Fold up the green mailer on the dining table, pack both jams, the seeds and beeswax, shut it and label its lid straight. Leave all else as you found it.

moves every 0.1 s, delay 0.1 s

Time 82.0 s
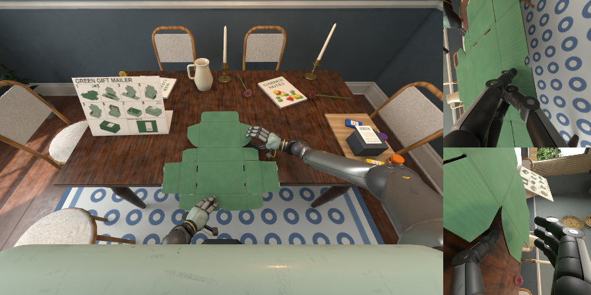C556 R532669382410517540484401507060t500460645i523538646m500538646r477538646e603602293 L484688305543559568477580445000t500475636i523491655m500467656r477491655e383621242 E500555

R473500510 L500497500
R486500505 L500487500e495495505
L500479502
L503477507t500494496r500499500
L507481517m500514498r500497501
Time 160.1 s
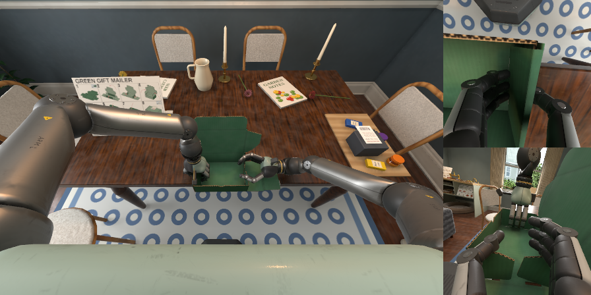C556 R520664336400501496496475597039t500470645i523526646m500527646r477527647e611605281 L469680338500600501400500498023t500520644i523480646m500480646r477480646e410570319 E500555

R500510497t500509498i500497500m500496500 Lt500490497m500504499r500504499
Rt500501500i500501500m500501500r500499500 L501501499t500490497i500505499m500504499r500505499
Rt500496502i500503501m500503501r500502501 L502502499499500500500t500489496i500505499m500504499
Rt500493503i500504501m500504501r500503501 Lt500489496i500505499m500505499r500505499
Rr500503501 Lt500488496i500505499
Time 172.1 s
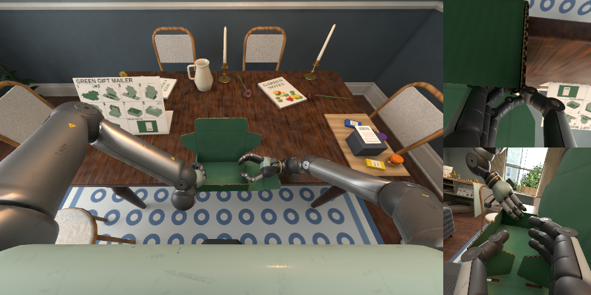C555 R520665337400500495496474596033t500477644i523528646m500527646r477528646e610606283 L466670341499563578400501498002t500508641i523488645m500488647r477508639e414575320 E500555

L500515498
L500517498
L499518498
hold
hold
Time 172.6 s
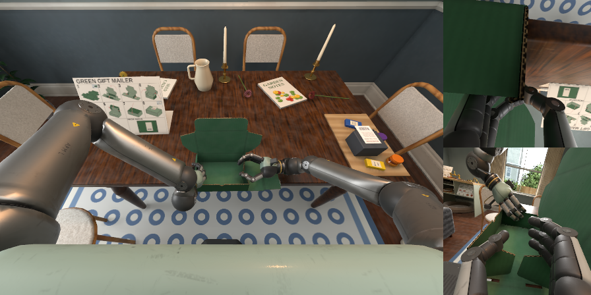C555 R520665338400500495496474596033t500477644i523528646m500527646r477528646e610606283 L466671341499563578400502498002t500508641i523487645m500488648r477509639e416575321 E500555

hold
L500515498
L500517498
L500519498
L500520498
L500520498
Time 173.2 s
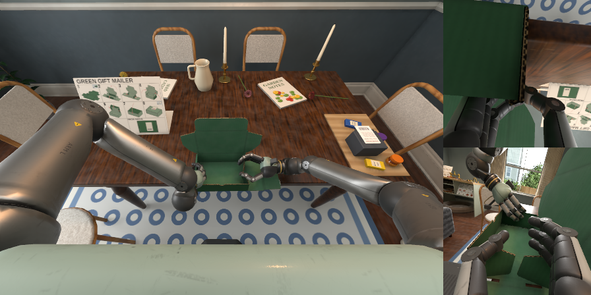C555 R520665338400500496496474596033t500477644i523528646m500527646r477528646e610606284 L466671342499562578400502498002t500508641i523487645m500488647r477509638e417575322 E500555

hold
hold
L499515498
L499510499
L499505499
L499501499t500484492i500508497m500517494
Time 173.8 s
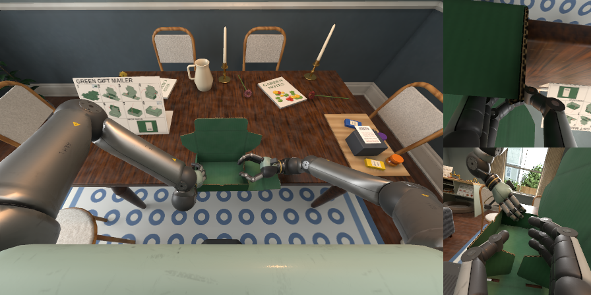C555 R520665337400500495496474596033t500477644i523528646m500527646r477528646e610606283 L466671341499563578400501498002t500508641i523487645m500488648r477510638e416574321 E500555

L499500500t500495498i500503499m500506498r500499500
Lt500501500i500500499m500501500r500500499
L500500500m500500499
Lt500501499i500500499m500500499r500499499
L499500500m500500499r500498500
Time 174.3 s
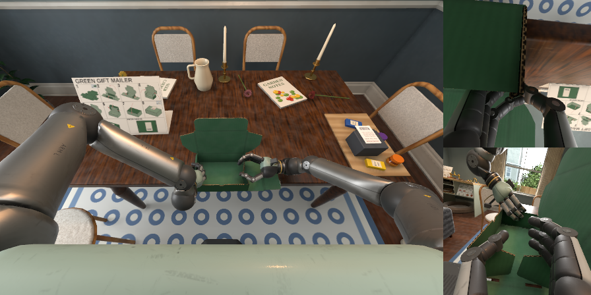C556 R520665337400500495496474596033t500476644i523528646m500527646r477528646e610605282 L466670340499564577400500498006t500510642i523485645m500486648r477509638e413576319 E500555

Lt500502500i500498500m500498500r500496501
L499500499t500503499i500498499m500497499r500496501
Lt500504500
Lt500502500m500498499
Lt500500501
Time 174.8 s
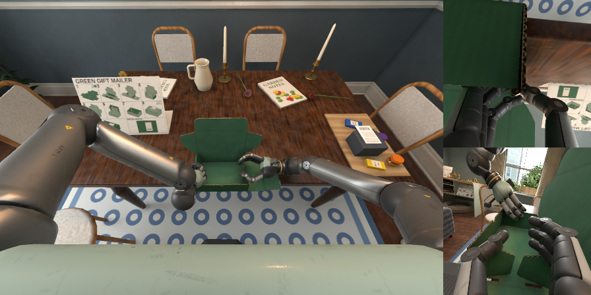C556 R520665337400500496496474596033t500476644i523528646m500527646r477528646e610605282 L466670340498564577400500498013t500513641i523479646m500482648r477505639e412577318 E500555

Lt500498500i500504499m500501500
hold
Lt500502501i500503500m500499500r500492504
Lt500505502i500502500r500484506
Lt500506503i500501501m500499500r500481507
Lt500506502r500480506
